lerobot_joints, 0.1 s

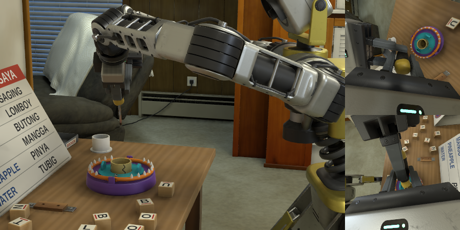R joints 97 31 -79 87 -60 67 -35, 480 9 251, 0 71 -71, 100 1 1, 33. L joints 115 34 -103 87 139 -61 44, 479 19 253, -1 -67 -75, 0 75 -67, 35. Torso joints 309. Base. Camera 366 1322 522, -1 -97 -25, -100 1 1
{"right_j1.pos": 97.4, "right_j2.pos": 31.1, "right_j3.pos": -78.7, "right_j4.pos": 86.7, "right_j5.pos": -59.7, "right_j6.pos": 67.5, "right_j7.pos": -35.3, "right_grip.pos": 30, "left_j1.pos": 115.2, "left_j2.pos": 33.5, "left_j3.pos": -103.1, "left_j4.pos": 86.8, "left_j5.pos": 139.4, "left_j6.pos": -61.0, "left_j7.pos": 44.1, "left_grip.pos": 32, "t1.pos": 309.1, "forward.pos": 0.0, "left.pos": 0.0, "turn_left.pos": 0.0}

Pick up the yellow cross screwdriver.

{"right_j1.pos": 97.4, "right_j2.pos": 31.1, "right_j3.pos": -78.7, "right_j4.pos": 86.7, "right_j5.pos": -59.7, "right_j6.pos": 67.5, "right_j7.pos": -35.3, "right_grip.pos": 0, "left_j1.pos": 115.2, "left_j2.pos": 33.5, "left_j3.pos": -103.1, "left_j4.pos": 86.8, "left_j5.pos": 139.4, "left_j6.pos": -61.1, "left_j7.pos": 44.2, "left_grip.pos": 20, "t1.pos": 309.1, "forward.pos": 0.0, "left.pos": 0.0, "turn_left.pos": 0.0}
